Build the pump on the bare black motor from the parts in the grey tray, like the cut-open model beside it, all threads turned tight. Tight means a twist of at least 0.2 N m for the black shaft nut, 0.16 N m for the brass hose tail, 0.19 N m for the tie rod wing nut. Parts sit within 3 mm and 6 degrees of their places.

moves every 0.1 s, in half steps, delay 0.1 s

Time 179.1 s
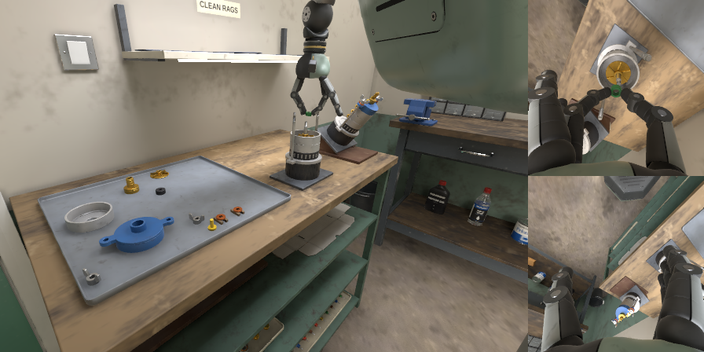C525 R600499401500600500400500497126t500425645i523574647m500574647r477574647e659407358 L534536443500600500403500525012t500516645i523413641m500486647r477417643e487441388

hold
hold
hold
hold
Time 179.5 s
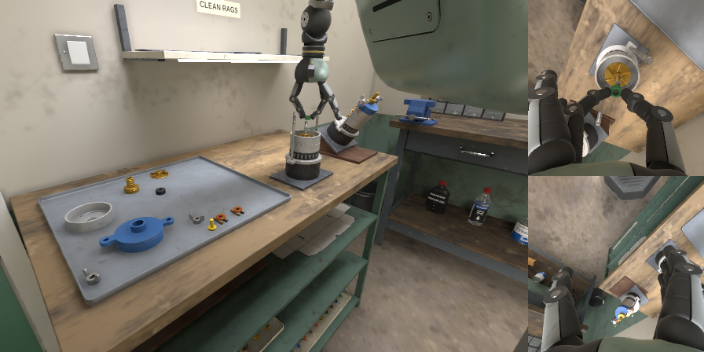C525 R599499401500600500400500497126t500425645i523574647m500574647r477574647e659407358 L534537443500600500403500525012t500516645i523413641m500486647r477417643e487443389

hold
L494500498
L493500495
hold
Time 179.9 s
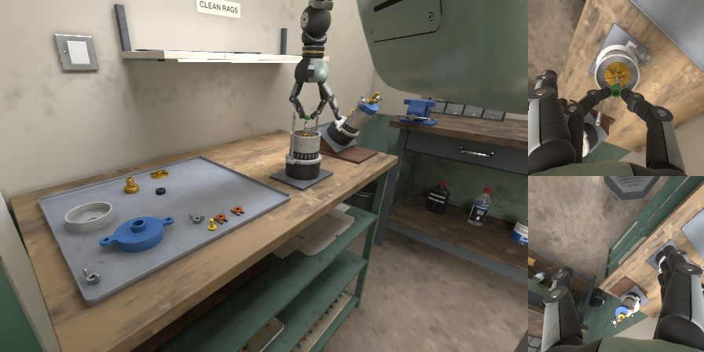C525 R599499401500600500400500497126t500425645i523574647m500574647r477574647e659407358 L533537443500600500403500525012t500516645i523413641m500486647r477417643e487443389

hold
hold
L498500499
L497502498
L497504498e509500501
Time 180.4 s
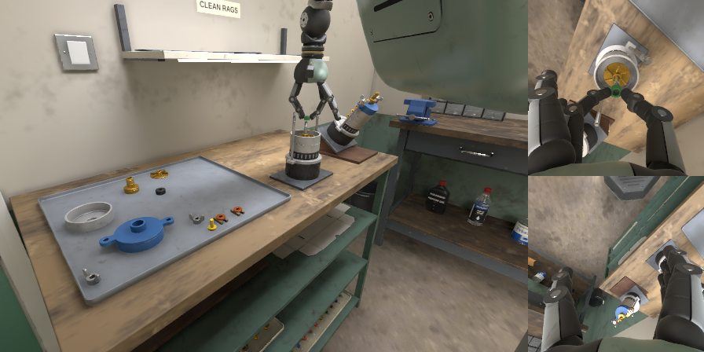C525 R599499401500600500400500497126t500425645i523574647m500574647r477574647e659407358 L533538443500600500403500525012t500516645i523413641m500486647r477417643e486443389

L497506498
L500506497
L500508497
L500510497
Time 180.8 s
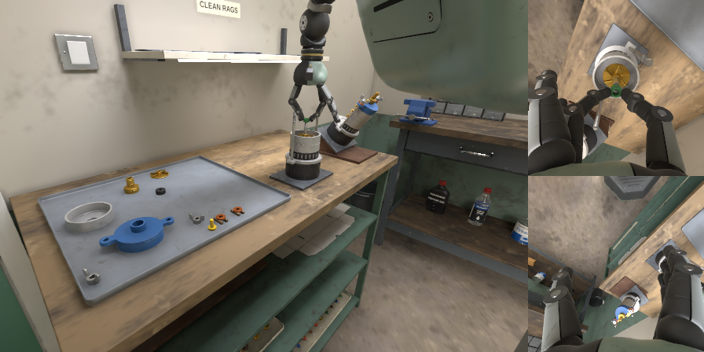C525 R599499401500600500400500497126t500425645i523574647m500574647r477574647e659407358 L533539443500600500403500525012t500516645i523413641m500486647r477417643e487443389

L498510496
L498508496
L498508496
L500508497
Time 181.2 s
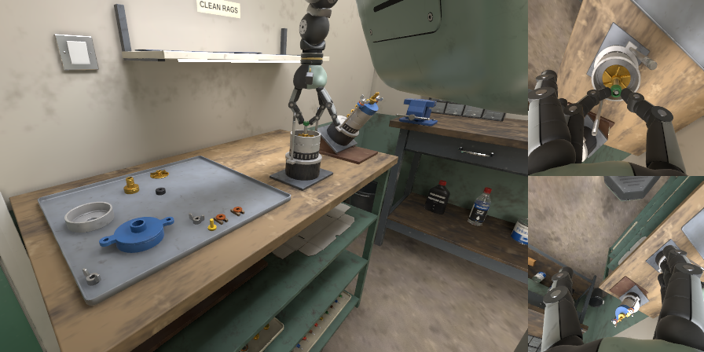C525 R599499401500600500400500497126t500425645i523574647m500574647r477574647e659407358 L533542443500600500403500525012t500516645i523413641m500486647r477417643e487444389

L500508497
L500506497
hold
hold
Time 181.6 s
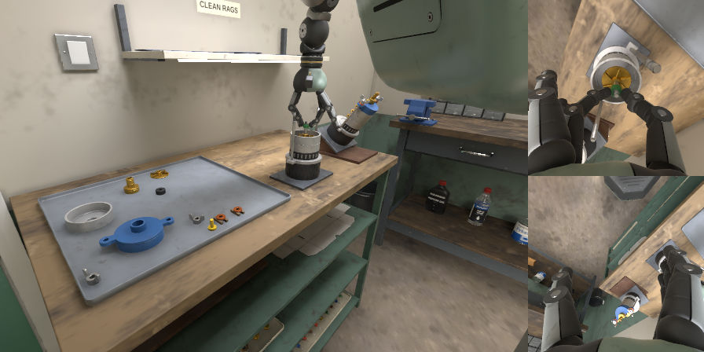C525 R599499401500600500400500497126t500425645i523574647m500574647r477574647e659407358 L533543443500600500403500525012t500516645i523413641m500486647r477417643e487445389

hold
L500510497
L500520497
L500522497
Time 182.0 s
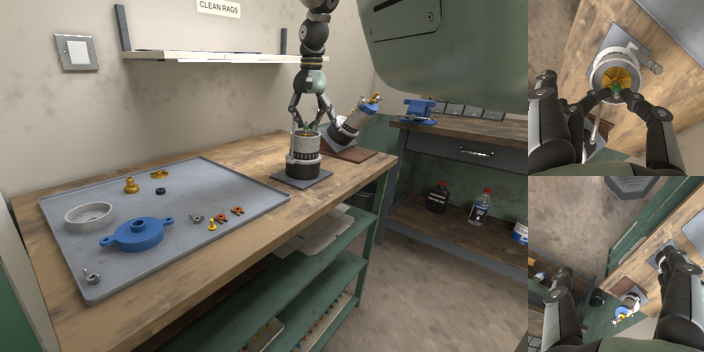C525 R599499401500600500400500497126t500425645i523574647m500574647r477574647e659407358 L533545443500600500403500525012t500516645i523413641m500486647r477417643e487446390

L500514497
L500506497t500494498m500510496
hold
hold
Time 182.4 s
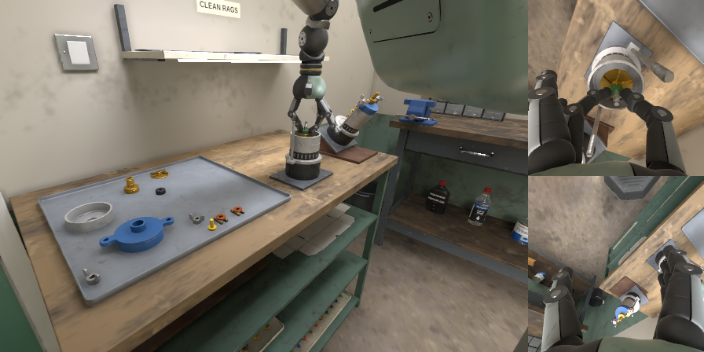C525 R599499401500600500400500497126t500425645i523574647m500574647r477574647e659407358 L533548443500600500403500525012t500516645i523413641m500486647r477417643e487448390

L500498497500498500500t500496498m500507497
L500498497500494500500t500498499m500502499
L500498497500494500500t500501500m500499500
L498498496500496500500
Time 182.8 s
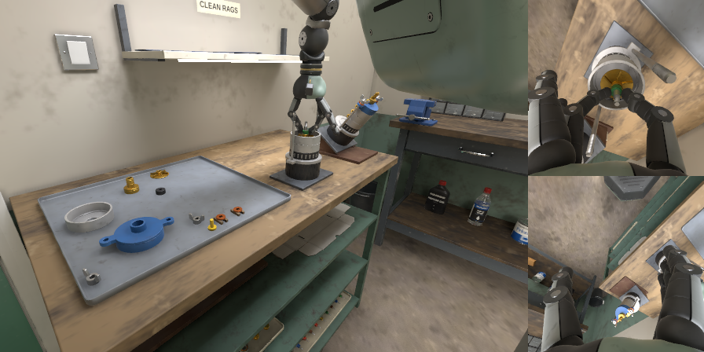C525 R599499401500600500400500497126t500425645i523574647m500574647r477574647e659407358 L533548443500600500403500522014t500517645i523413641m500486646r477417643e487448390

Lt500501500m500499500
L500498497500504500500t500501500m500499500
L498494499500506500500t500503500m500497500
L498488499500506500500t500507500i500495497m500494500r500494496
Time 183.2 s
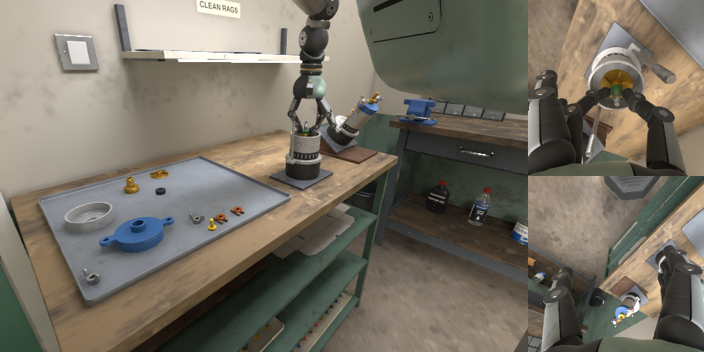C525 R599499401500600500400500497126t500425645i523574647m500574647r477574647e659407358 L533548443500600500403500523017t500518645i523413641m500484647r477417643e487448390

L498474496t500509499i500490493m500491500r500487492
L498456496t500511499i500488491m500489500r500487491
L497424498t500511500i500491493m500488500r500488491
L487404491t500512500i500493494m500488500r500491493e491440484
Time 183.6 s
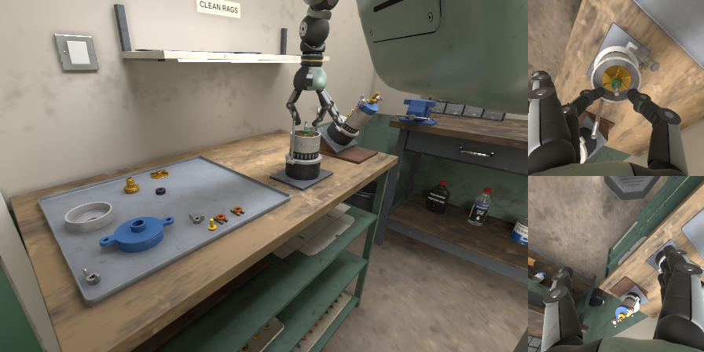C525 R599499401500600500400500497126t500425645i523574647m500574647r477574647e659407358 L533541443500600500403500525035t500527645i523406636m500475647r477406636e487445389

L452422471500496500500t500512500i500493494m500488500e450448477
L413460449500494500500t500513500i500496496m500488500r500496497e412460468
L390484440500494500500t500513500i500496496m500487500e395468458
L385496437498494499500t500513500i500496496m500487500e394480453
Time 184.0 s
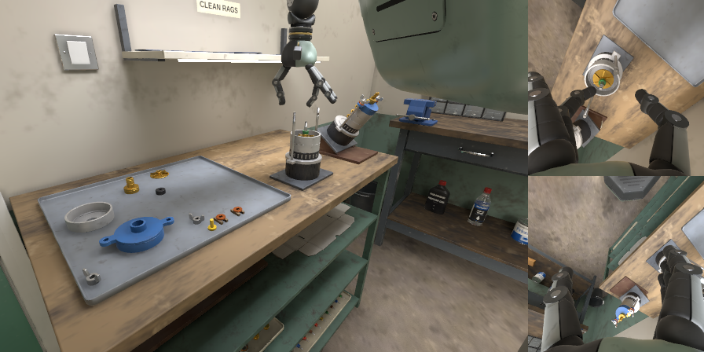C525 R600499401500600500400500497126t500425645i523574647m500574647r477574647e659407358 L520527436500600501403500522061t500540645i523401632m500461647r477398630e475434384

L388508437498494499500t500513500i500498498m500488500e398498451
L391516436500492500500t500513500m500488500e403508447
L393526437499492502500t500511500m500490500
L396534439499492502500
